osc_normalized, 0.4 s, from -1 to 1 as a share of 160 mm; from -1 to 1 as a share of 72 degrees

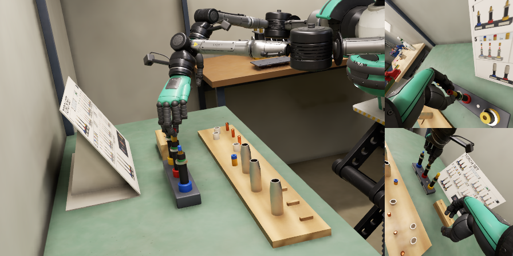R 531 -289 182, 0 0 -100, 85 52 0, 29, tips 15 25 124, 23 69 126, 6 69 125, -10 40 66, -21 39 59. L 648 1 142, 0 1 -100, -56 -83 -1, 10, tips 15 -34 124, 24 -58 126, 6 -59 126, -10 -40 66, -21 -39 59. Base. Camera 775 1106 519, -15 -93 -32, -97 20 -12

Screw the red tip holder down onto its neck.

[0.000, 0.000, 0.000, 0.000, 0.000, 0.000, 0.40, 0.000, 0.000, 0.000, 0.000, 0.000, 0.000, 0.000, 0.000, 0.000, 0.000, 0.000, 0.000, 0.000, 0.000, 0.000, 0.004, -0.003, -0.002, -0.005, -0.003, -0.043, 1.00, 0.007, -0.053, -0.020, 0.000, 0.025, -0.012, 0.002, 0.025, -0.013, 0.000, 0.000, -0.027, 0.006, -0.007, -0.020, 0.000, 0.000, 0.000]
